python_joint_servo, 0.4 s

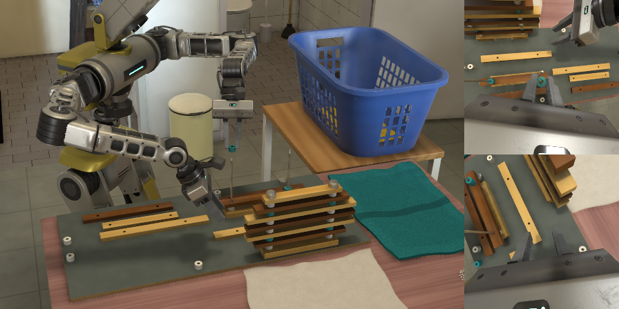R joints 109 60 -122 99 -87 42 8, 540 -271 117, 45 27 -85, 50 -86 0, 40. L joints 96 11 -85 84 -90 66 11, 492 -107 224, 23 -48 -85, -90 -44 0, 19. Torso joints 438. Base. Camera 1239 -1577 1112, -40 78 -49, 89 46 1
right.servo_j([1.906, 1.042, -2.135, 1.730, -1.517, 0.728, 0.136])
right.gripper.move(0.040)
left.servo_j([1.675, 0.195, -1.478, 1.469, -1.576, 1.143, 0.189])
left.gripper.move(0.019)
torso.move(0.438)
base.move(0.000, 0.000, 0.000)

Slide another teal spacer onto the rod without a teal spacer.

left.servo_j([1.673, 0.141, -1.478, 1.396, -1.575, 1.141, 0.168])
left.gripper.move(0.013)
